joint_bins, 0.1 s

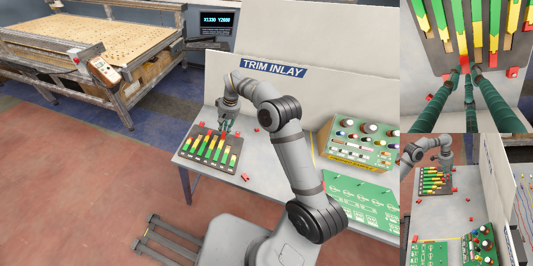R joints 23 -65 49 58 -25 88 -18, 553 258 57, -1 0 -100, -57 82 0, 27. Torso joints 698. Base. Camera 12 197 673, 60 23 -77, 35 -94 0

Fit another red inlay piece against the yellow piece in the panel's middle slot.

125 128 130 126 128 127 137 48 128 128 128 128
